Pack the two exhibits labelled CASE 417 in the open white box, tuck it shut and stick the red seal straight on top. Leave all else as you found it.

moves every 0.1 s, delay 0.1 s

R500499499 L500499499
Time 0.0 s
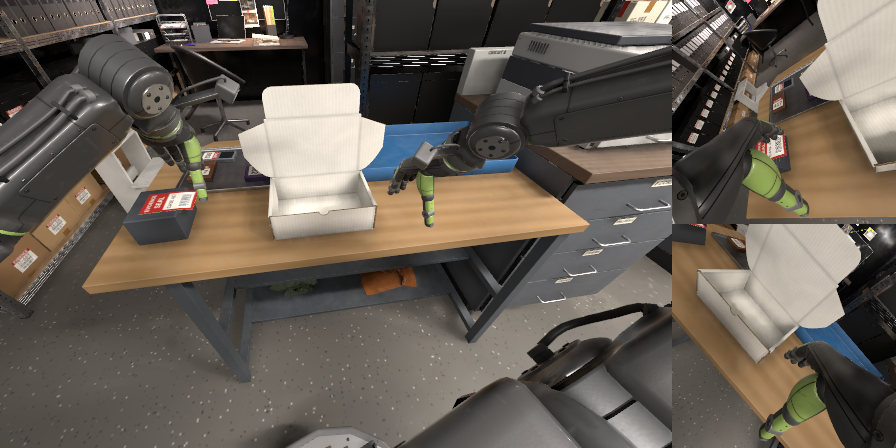C543 R536586355500600499456501590096t515488623i521606624m504606625r487607622l472604602e596504286 L431570356500600501544500410096t515512623i521394624m504394625r487393622l472396602e402554276 E474542

E510500
E534500
E568501
E600501
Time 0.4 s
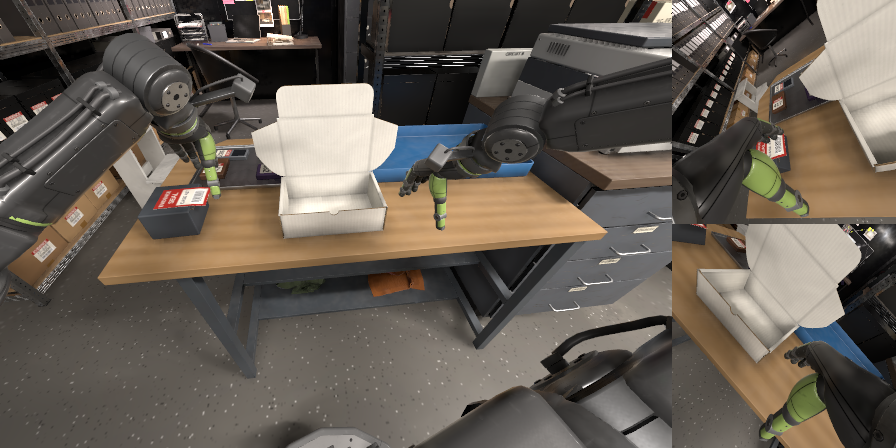C543 R545586352500600499463501593096t515488623i521606624m504606625r487607622l472604602e600504278 L441570361500600500537500407096t515512623i521394624m504394625r487393622l472396602e406554283 E479542

E621502
E625501
E612501
E583501
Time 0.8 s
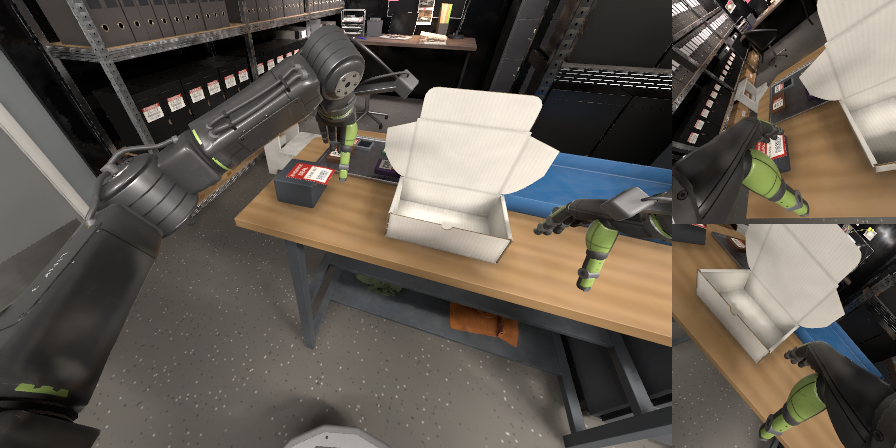C543 R598586315499600499512501599096t515488623i521606624m504606625r487607622l472604602e611504223 L511570372500600500488500401096t515512623i521394624m504394625r487393622l472396602e442553321 E507543

E548501
hold
hold
hold
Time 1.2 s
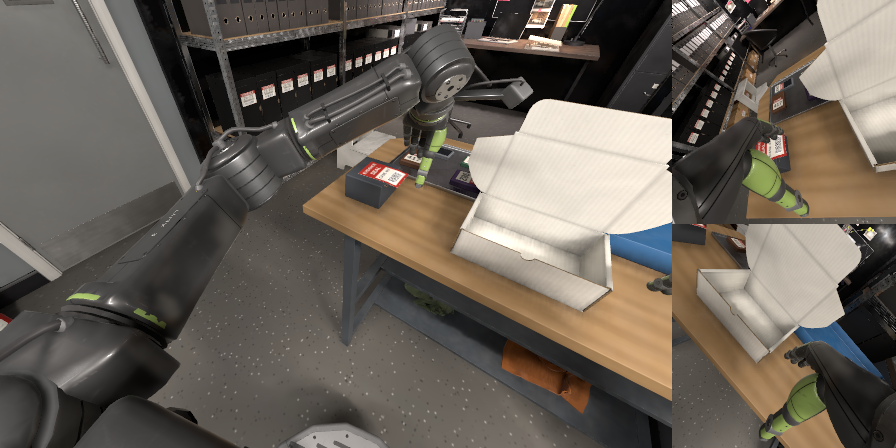C543 R614586291499600500534501594096t515488623i521606624m504606625r487607622l472604602e607504199 L542570366500600500467500406096t515512623i521394624m504394625r487393622l472396602e464553331 E520543

hold
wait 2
R498497500 L498497500
R498492500e500494500 L498493500e500494500
R499485499e500486500 L498485499e500486500
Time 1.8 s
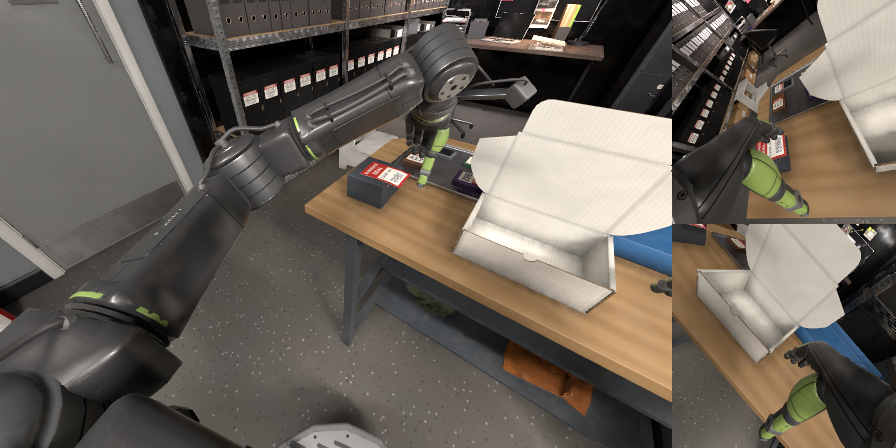C543 R614586290499600500534501594096t515488623i521606624m504606625r487607622l472604602e607504198 L542570366500600500466500406096t515512623i521394624m504394625r487393622l472396602e464553331 E520543

R499478499e500480499 L499478499e500480500
R499473499e500479498 L499474499e501477500
R499472500e500479498 L499473499e502476499
R499476500e500480500 L499476499e501478500
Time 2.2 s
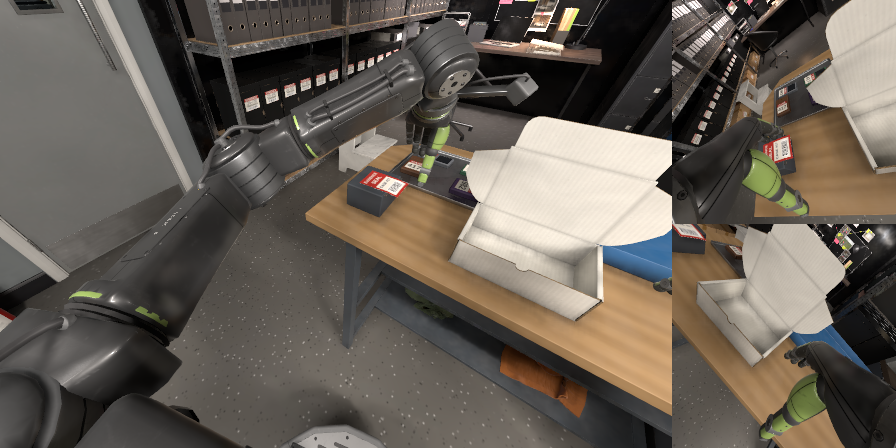C543 R614584290499600500534501594096t515488623i521606624m504606625r487607622l472604602e606505198 L542569366500600500466500406096t515512623i521394624m504394625r487393622l472396602e464554331 E520543

R499480500e501481501 L499480500e500480500
R499480499e501480500 L499480500e500481500
R499477499e500479500 L498478500e500479500
R498478499e500479500 L498478499e500479500
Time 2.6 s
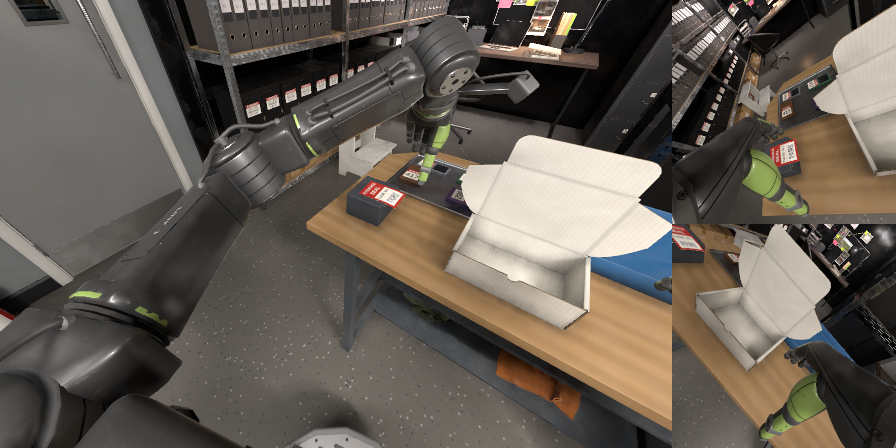C543 R614584290499600500534501594096t515488623i521606624m504606625r487607622l472604602e606506197 L542569366500600500466500406096t515512623i521394624m504394625r487393622l472396602e464554331 E520543

R498481500e501479502 L498481499e500481500
R499487500e501481504 L499487499e499486500
Re501491503
hold
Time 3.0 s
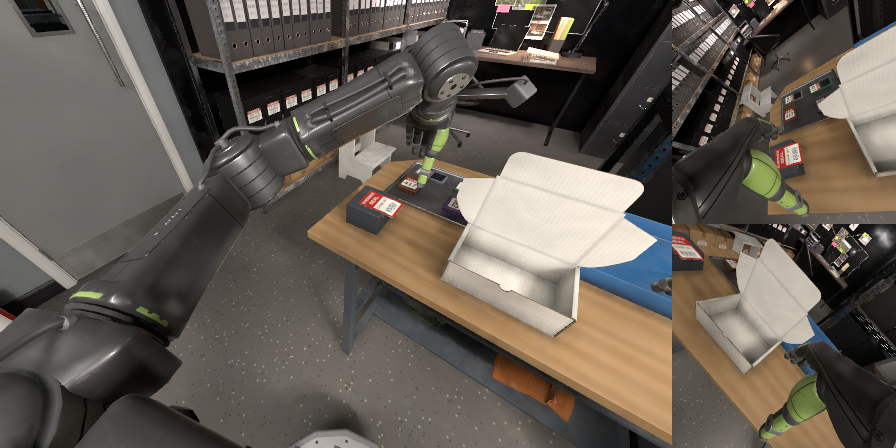C543 R614585290499600500534501594096t515488623i521606624m504606625r487607622l472604602e606504198 L542570366500600500466500406096t515512623i521394624m504394625r487393622l472396602e464553331 E520543

hold
hold
R498498499
L496499501t500492501i500507501m500508500r500508500l500506503
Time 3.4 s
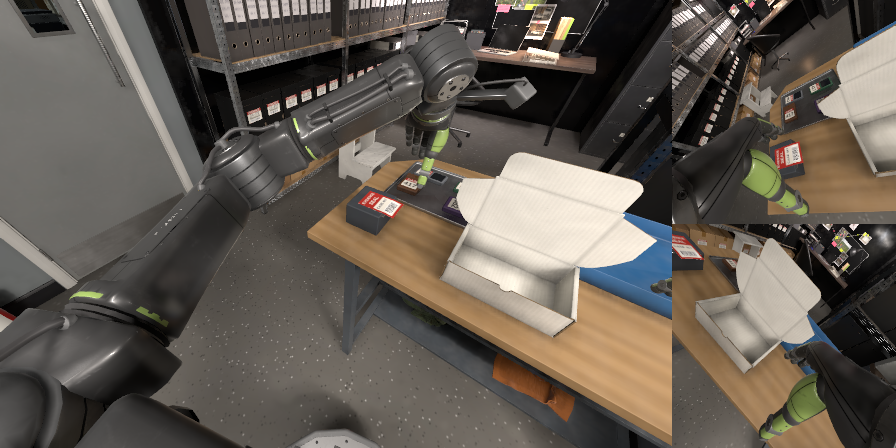C543 R614586290499600500534501594096t515488623i521606624m504606625r487607622l472604602e606504198 L542570365500600500466500406096t515512623i521394624m504394625r487393622l472396602e464553331 E520543

L490503504500499500500t500489501i500512501m500512500r500512500l500509505
L480507509500497500500t500490501i500512501m500512500r500512500
L467512516500495500500i500504500m500505500r500505500l501506503
L459516521500494500500m500501500r500504500
